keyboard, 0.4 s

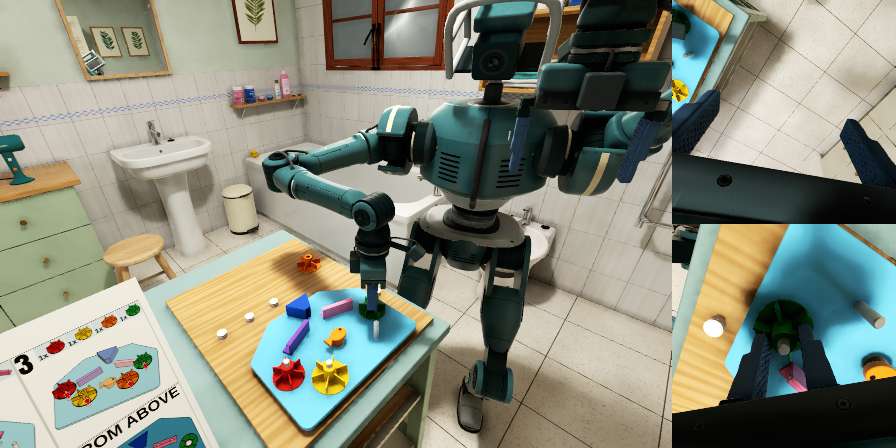R 56 465 514, -1 100 0, -8 0 -100, 27. L 295 144 395, 0 100 0, 90 0 -43, 110. Base. Camera 527, -2 48 88, 100 5 0

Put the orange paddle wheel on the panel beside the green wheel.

R> r7 z10
